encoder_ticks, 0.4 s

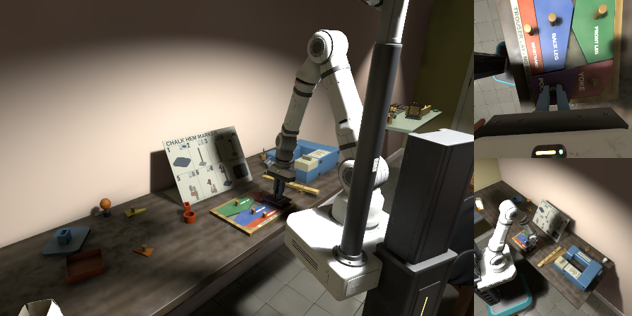R joints -13 22 141 25 19 -121, 367 105 54, -5 13 -99, 94 34 0, 13. Torso joints 549. Base. Camera -535 677 618, 86 -37 -36, -39 -92 1
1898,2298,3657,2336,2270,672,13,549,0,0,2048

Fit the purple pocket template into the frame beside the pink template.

1900,2306,3655,2345,2263,661,8,549,0,0,2048
